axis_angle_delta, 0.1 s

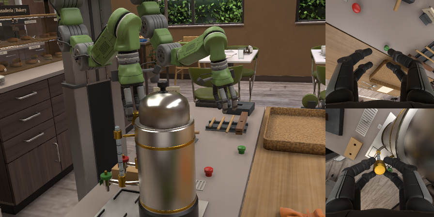R 552 -295 1034, 5 0 -100, 86 -50 4, 17, tips 19 -16 147, 18 17 147, -18 16 147, -18 -17 146. L 590 115 959, 10 14 -98, -82 57 0, 34, tips 19 25 147, 18 -25 146, -18 -25 147, -18 25 147. Base. Camera 1271 -882 1331, -68 67 -29, 71 70 -5

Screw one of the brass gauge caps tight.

right position: 0.0 0.0 0.0; rotation: -0.08 -0.03 -1.00 0.2; gripper: 0.1; thumb: 0.0 0.7 0.0; index: 0.0 -0.9 0.0; middle: 0.0 -0.8 0.0; ring: 0.0 0.9 0.1
left position: 0.0 0.0 0.0; rotation: -0.98 -0.18 0.02 0.1; gripper: 3.3; thumb: 0.0 0.0 0.0; index: 0.0 0.0 0.0; middle: 0.0 0.0 0.0; ring: 0.0 0.0 0.0
base: 0.0 0.0 0.0
